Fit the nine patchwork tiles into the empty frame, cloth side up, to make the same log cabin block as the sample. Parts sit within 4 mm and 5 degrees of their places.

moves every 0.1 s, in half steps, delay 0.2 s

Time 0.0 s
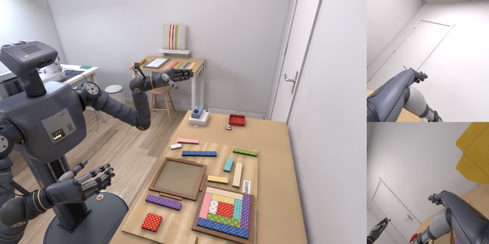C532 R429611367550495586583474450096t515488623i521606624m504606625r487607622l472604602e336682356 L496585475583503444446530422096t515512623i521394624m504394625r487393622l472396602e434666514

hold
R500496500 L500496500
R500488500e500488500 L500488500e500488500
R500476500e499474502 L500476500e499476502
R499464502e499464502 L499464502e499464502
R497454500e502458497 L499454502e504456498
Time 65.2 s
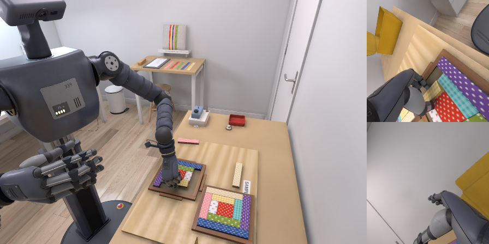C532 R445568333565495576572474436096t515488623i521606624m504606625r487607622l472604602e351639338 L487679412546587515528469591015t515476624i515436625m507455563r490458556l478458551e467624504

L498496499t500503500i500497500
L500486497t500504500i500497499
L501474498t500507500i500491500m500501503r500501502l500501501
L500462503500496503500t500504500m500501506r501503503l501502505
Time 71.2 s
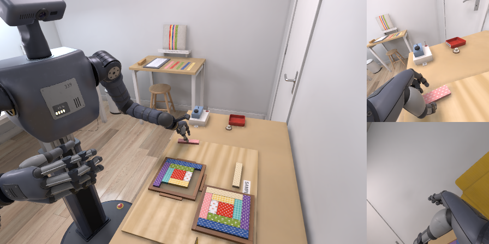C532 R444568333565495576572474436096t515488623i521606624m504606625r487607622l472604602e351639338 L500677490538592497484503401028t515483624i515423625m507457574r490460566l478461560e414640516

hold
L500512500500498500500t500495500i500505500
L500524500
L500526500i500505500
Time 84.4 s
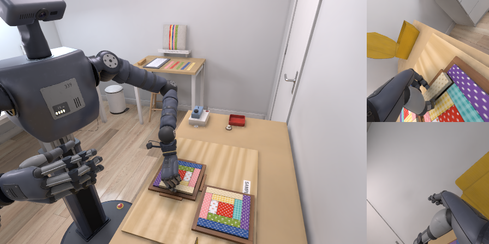C532 R445568333565495576572474436096t515488623i521606624m504606625r487607622l472604602e351639338 L485678405540592495530492595015t515475624i515434625m507455563r489457556l478458551e476611506

L500502497511500495500
hold
hold
hold
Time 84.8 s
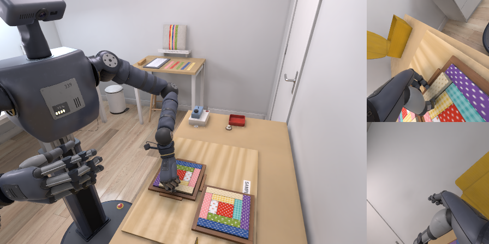C532 R445568333565495576572474436096t515488623i521606624m504606625r487607622l472604602e351639338 L485678405543590505530481594015t515475624i515434625m507455563r489457556l478458551e477613502

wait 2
L498500499t500496499i500504499
L498500499t500501500i500501500
Lt500502500i500498500
L500498500t500502500i500497500
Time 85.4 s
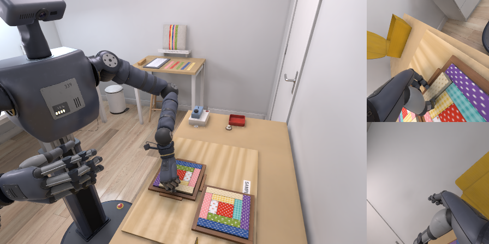C532 R445568333565495576572474436096t515488623i521606624m504606625r487607622l472604602e351639338 L485678405543590504530481594016t515475624i515434625m507455563r489457556l478458551e477613502

L500488500t500503500i500496500
L500474500t500507500i500491500m500501503r500501502l500501501
L502458501499500502500t500515500i500484500m500500506r501503503l501503503
L503448507t500516500i500482500m500502507r500502506l501502505
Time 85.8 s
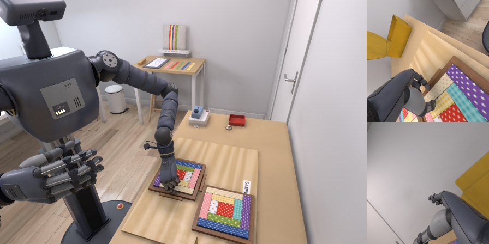C532 R445568333565495576572474436096t515488623i521606624m504606625r487607622l472604602e351639338 L485676405543590504530481594022t515479624i515429625m507456564r489458556l478459551e478612503

L505446516496500502500m500500506r500501504
L510448524493500503500t500506500m500500505r500500503
L513450534490500503500r500500502l500499503
L515454541490500503500r500500502
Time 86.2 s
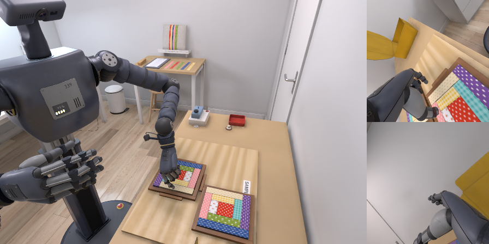C532 R444568333565495576572474436096t515488623i521606624m504606625r487607622l472604602e351639338 L486664408542591502530485594046t515495624i515411625m507457572r490460562l478461556e479605508

L517456542490500503500m500500501r500500502l500500502
L517458542490500503500r500500502
L517462542490498503500r500500502l501500501
L517464542493498503500r500500502l501500501
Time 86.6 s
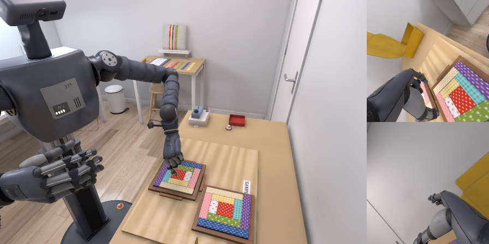C532 R445568333565495576572474436096t515488623i521606624m504606625r487607622l472604602e351639338 L489655417540592495530492595047t515496624i515411625m507456574r490460564l478460558e477595520

L517468542493500503500
L518470540490502503500l500501501
L516472536490500503500
L512476531493500503500
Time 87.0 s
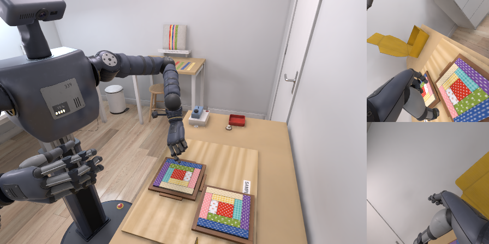C532 R445568333565495576572474436096t515488623i521606624m504606625r487607622l472604602e351639338 L493647425538592489530499595047t515496624i515411625m507456574r490460566l479461559e473584529

L506482522494500501500
L505486514496500502500
hold
hold
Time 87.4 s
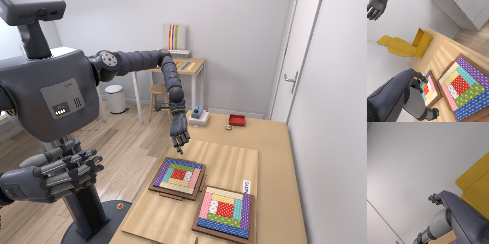C532 R444568333565495576572474436096t515488623i521606624m504606625r487607622l472604602e351639338 L495643430537592485530504595047t515496624i515411625m507456574r490460566l478461560e469577534

hold
L500500500
hold
hold
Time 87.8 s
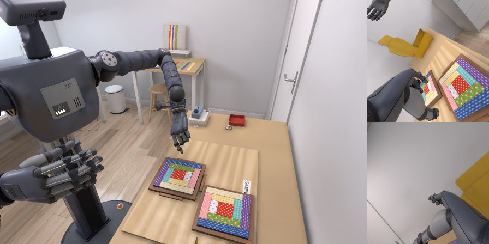C532 R445568333565495576572474436096t515488623i521606624m504606625r487607622l472604602e351639338 L495643431536592485530504595047t515496624i515411625m507456574r490460566l478461560e469577534

hold
hold
hold
hold
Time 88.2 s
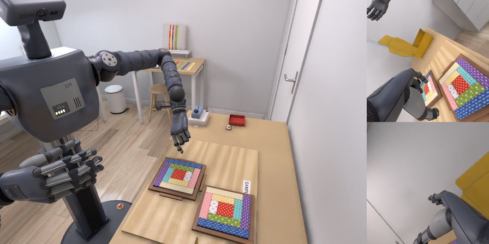C532 R445568333565495576572474436096t515488623i521606624m504606625r487607622l472604602e351639338 L495643431536592485530504595047t515496624i515411625m507456574r490460566l478461560e469577534

done
